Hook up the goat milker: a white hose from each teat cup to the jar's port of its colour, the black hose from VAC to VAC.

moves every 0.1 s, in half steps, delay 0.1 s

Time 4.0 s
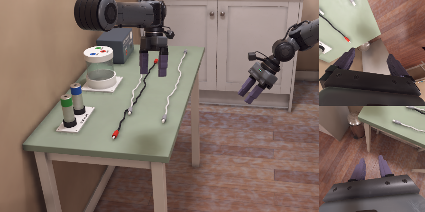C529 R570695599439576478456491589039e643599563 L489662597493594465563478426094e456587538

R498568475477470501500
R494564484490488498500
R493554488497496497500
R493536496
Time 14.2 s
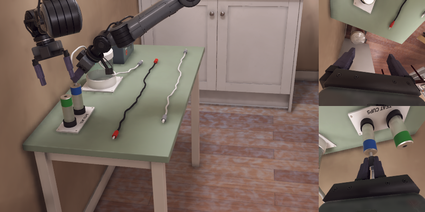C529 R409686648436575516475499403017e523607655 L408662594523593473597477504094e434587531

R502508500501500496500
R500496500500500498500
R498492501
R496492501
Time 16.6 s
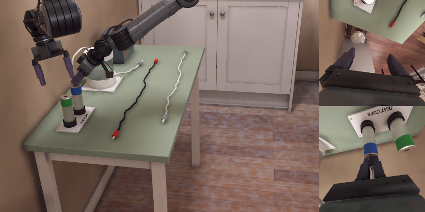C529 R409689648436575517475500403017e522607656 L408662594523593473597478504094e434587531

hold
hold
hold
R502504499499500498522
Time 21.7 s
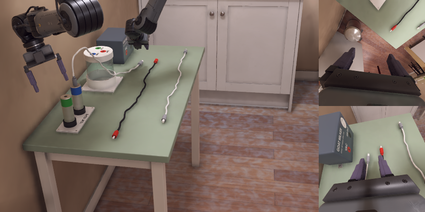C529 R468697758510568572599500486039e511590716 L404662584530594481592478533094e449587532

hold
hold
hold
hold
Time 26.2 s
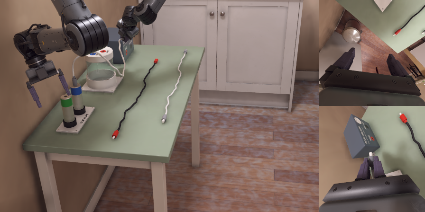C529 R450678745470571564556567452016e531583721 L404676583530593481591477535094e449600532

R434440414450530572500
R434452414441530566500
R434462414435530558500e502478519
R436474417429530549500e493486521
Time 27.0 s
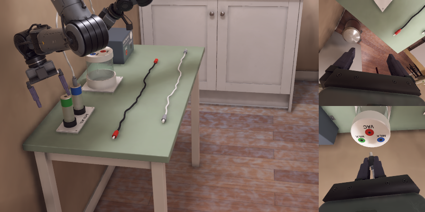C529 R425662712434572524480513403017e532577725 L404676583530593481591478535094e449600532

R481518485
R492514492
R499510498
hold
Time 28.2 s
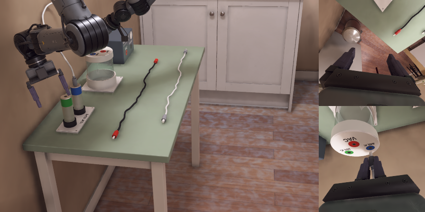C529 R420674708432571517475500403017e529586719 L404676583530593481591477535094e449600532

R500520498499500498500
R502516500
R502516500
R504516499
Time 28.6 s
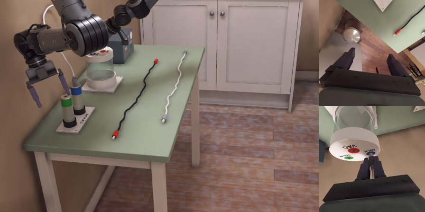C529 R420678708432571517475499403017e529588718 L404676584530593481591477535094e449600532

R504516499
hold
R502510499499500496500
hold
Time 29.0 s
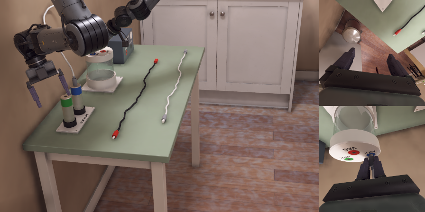C529 R420679708432571517475499403017e529588718 L404676584530593481591477535094e449600532

hold
R505516497499500496500
R507522496499500494500
R510530494500500492500
R512536493498500491500
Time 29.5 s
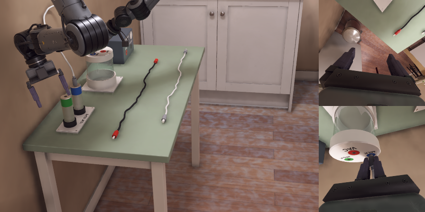C529 R420679708432571517475499403017e529589717 L404676584530594481591477535094e449600532

R513536491
R513536491
R513530491497498487500
R512528493497498489500
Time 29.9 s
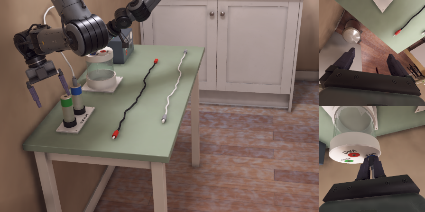C529 R420680708431571517475499403017e529589716 L404676584530594481591477535094e449600532

R507518496499500494500
R502508499499500498500
R502504499
hold
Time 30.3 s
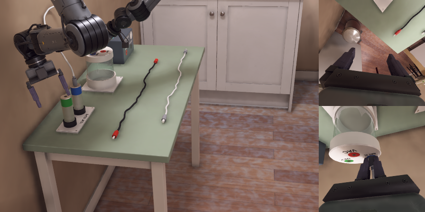C529 R420680708432571517475499403016e528589717 L404676584530593481591477535094e449600532

hold
R502504499499500498522
hold
hold
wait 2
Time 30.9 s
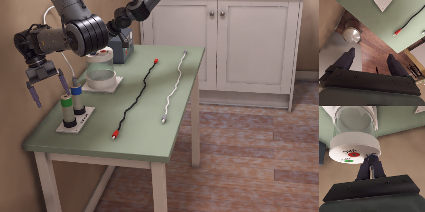C529 R421680708432572517475499403025e528589717 L404676583530593481591477535094e449600532

hold
R500500500500500500500
hold
R511490497
R531468491
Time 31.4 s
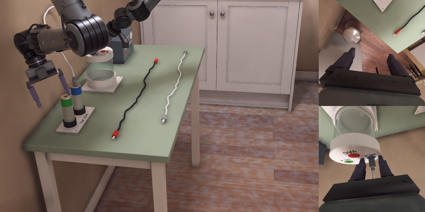C529 R421681708432572517475499403038e528589717 L404676583530593481591477535094e449600532

R558448483498500500500
R577438471493502502500
R588442457478506505500
R594458442456508510500e493404572
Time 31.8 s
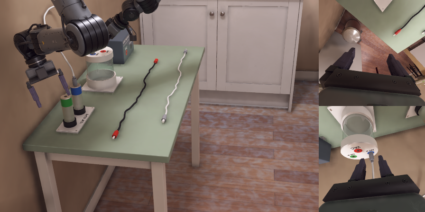C529 R432670704432572515475497403038e534577722 L404676584530593481591477535094e449600532

R595482430438512510500e463424584
R597504422425514505500e463452561
R596524418421514495500e480476530
R595538414420512483500e497496505
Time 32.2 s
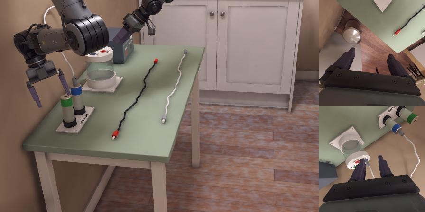C529 R456666687429569486467449421038e529559737 L404676584530593481591477535094e449600532

R588546416422512473500
R586552416426510466500
R584558417430510456500
R582564417435508445500
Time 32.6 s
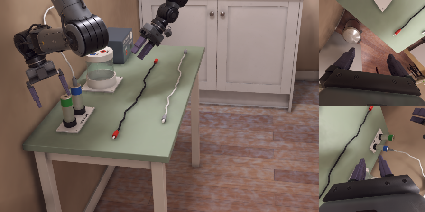C529 R473675671439566456450425457038e531562735 L404676583530593481591477535094e449600532

R577568420441506437500
R574570421447506428500
R565572425457504422500
R556574429467502416500
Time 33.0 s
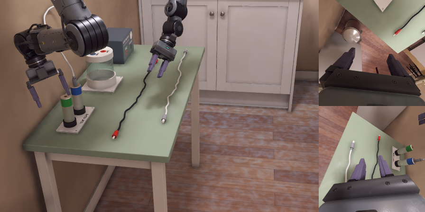C529 R491689653466562430416446493038e531575728 L404676583530593481591478535094e449600532

R537572441479500425500
R515564454490500448500
R497550468497498470500
R488538481499498487500
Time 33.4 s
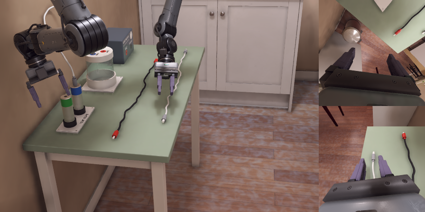C529 R499706639497559419400497501038e522597715 L404676583530593481591478535094e449600532

R486526490
R493512496
hold
hold
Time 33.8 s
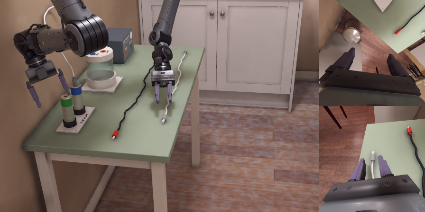C529 R497710637500558419400500500038e519600713 L404676583530593481591477535094e449600532

hold
R499520479500500500496
R497538460
R495544453
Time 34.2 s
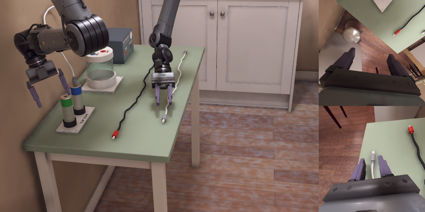C529 R497714633500558419400500500038e517604709 L404676584530593481591477535094e449600532

R500542465
R503536478
R502526484
R500514490
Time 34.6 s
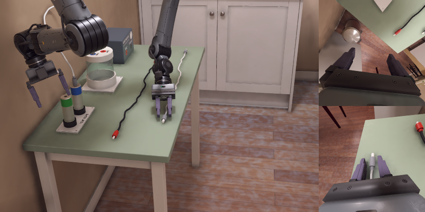C529 R497722627500558419400500500034e512610702 L404676583530593481591478535094e449600532

hold
hold
R501500502502500500466
hold
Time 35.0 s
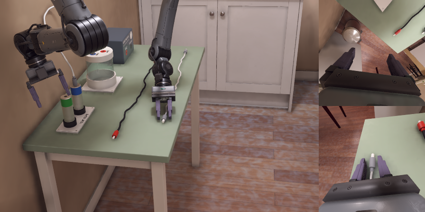C529 R497723627500559419400500500034e512610701 L404676583530593481591478535094e449600532

hold
hold
hold
hold
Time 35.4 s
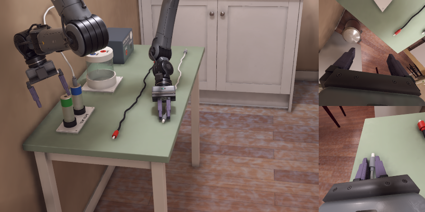C529 R497723627499559419400500500017e512610701 L404676583530593481591477535094e449600532

hold
hold
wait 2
R496470507
R490438514501498506500
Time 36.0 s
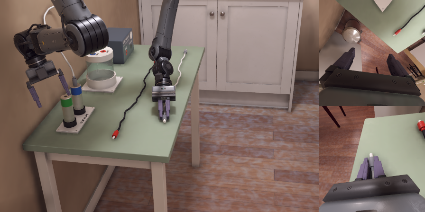C529 R497720627500559419400500500016e514608703 L404676583530593481591478535094e449600532

R471414518508494535500
R441402513515492565500
R419402503524490578500e554428542
R402412497532486580500
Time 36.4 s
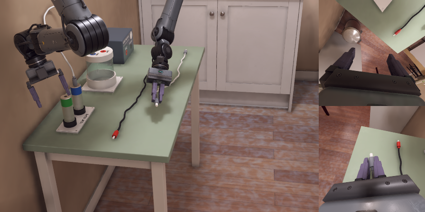C529 R486700630480564426408461491016e527593714 L405676584530593481591477535094e449600532

R388424494541484576500
R383436490549484569500
R382444488555482561500
R379452489561480554500
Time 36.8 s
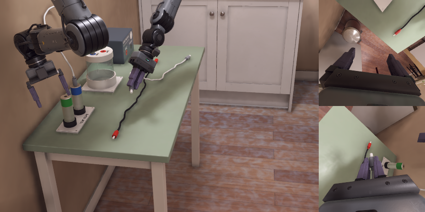C529 R464687629456569442437430465016e531589713 L404676584530593481591477535094e449600532

R379458489565478545500
R380464488567476537500
R383470488567476528500
R387476489567476520500
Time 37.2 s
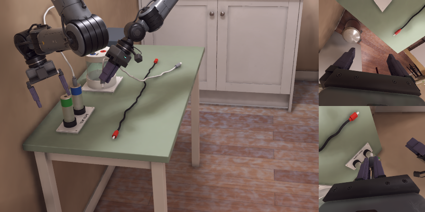C529 R435677626440575471471446421016e529599695 L404676583530593481591478535094e449600532

R393482491567474512500e443562394
R399486492565474505500
R415492494556476499500
R433498496544480496500
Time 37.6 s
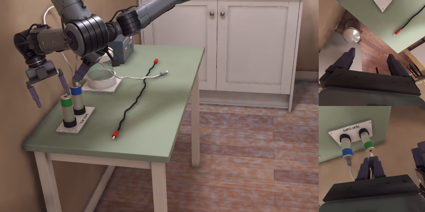C529 R413674624439579496491488401016e516611673 L404676583530593481591478535094e449600532

R451502499527488498500
R467504498511494498500
R484504500
R492504500
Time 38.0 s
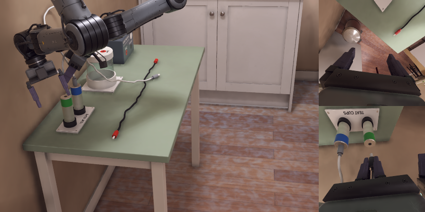C529 R405675624440580502497500400016e509614666 L404676583530593481591478535094e449600532

hold
hold
hold
R498514501
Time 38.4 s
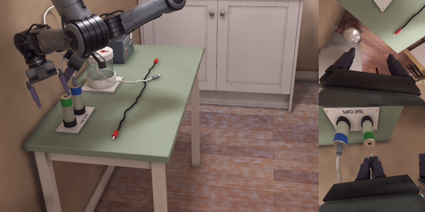C529 R405675624440580502497500400016e508615666 L404676583530593481591477535094e449600532

R496530501
R496534501502500500500
R498532500
R500528498
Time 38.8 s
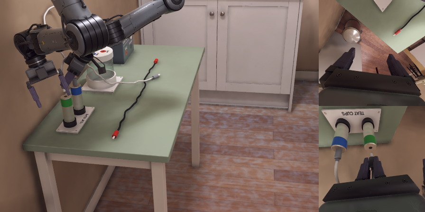C529 R404682624440580502497500400016e506615666 L404676583530593481591477535094e449600532

R502524500
R501520502
R501518502500500498500
R502516500
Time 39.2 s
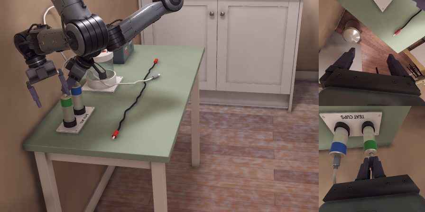C529 R404686624440580502497500400016e506616666 L404676583530593481591477535094e449600532

R502514500500500498500
R501514502
hold
hold
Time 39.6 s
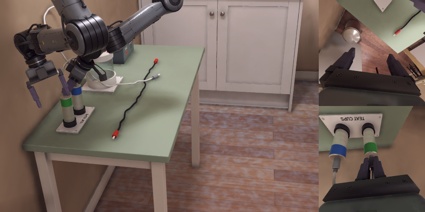C529 R404688624440580502497500400016e505616666 L404676583530593481591477535094e449600532

R503514503501500496500
R507522504
R509530504501500494500
R511534507502500492500
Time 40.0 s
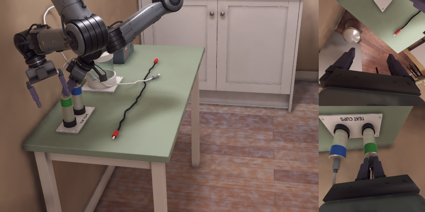C529 R404688624440580502497500400016e505616666 L404676583530593481591478535094e449600532

R513534507
R513530507502500490500
hold
R513528507
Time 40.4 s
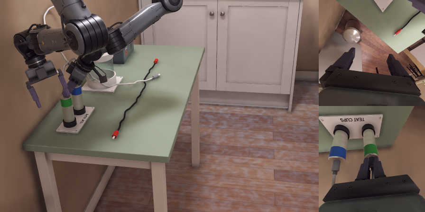C529 R404689624440580502496500400016e505616666 L404676583530594481591478535094e449600532

R507518504501500494500
R503508503500500498500e493504504
R501506502
hold
hold
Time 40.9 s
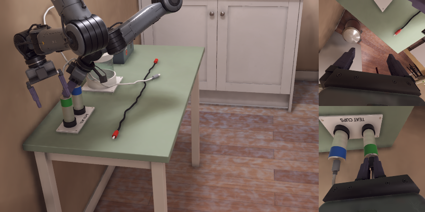C529 R404689624440580502496500400016e505616667 L404676583530593481591477535094e449600532

R501506502500500498523
hold
hold
hold
hold
